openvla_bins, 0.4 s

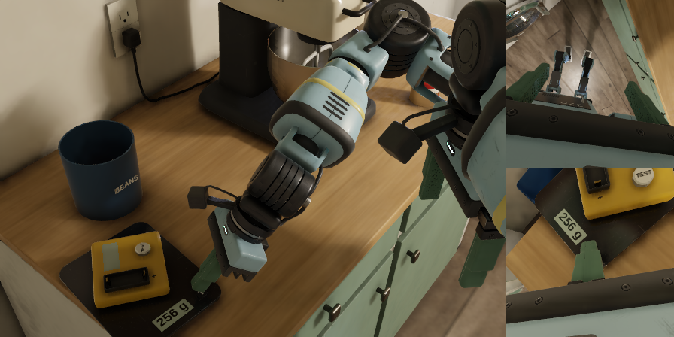R -77 170 845, -55 72 42, -25 -63 74, 0. L 201 61 575, 0 76 65, -9 -65 76, 110. Camera 723, 0 -76 -65

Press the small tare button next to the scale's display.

127 132 131 128 128 128 0 128 128 128 128 128 128 255
